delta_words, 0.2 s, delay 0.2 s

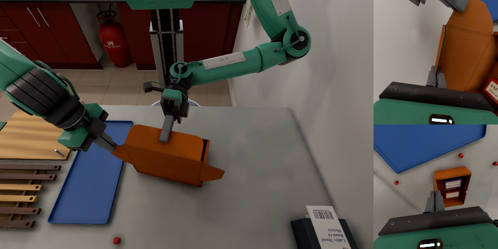R -214 425 231, 31 95 -4, 21 -3 98, 2. L -60 390 237, -20 19 -96, 5 98 18, 2. Base. Camera 619, 0 81 58, 100 0 0

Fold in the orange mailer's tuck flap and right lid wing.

R right 0 tipaway 0 close 2 L up 15 near 9 tipaway 26 tipright 6 close 2 B500500500
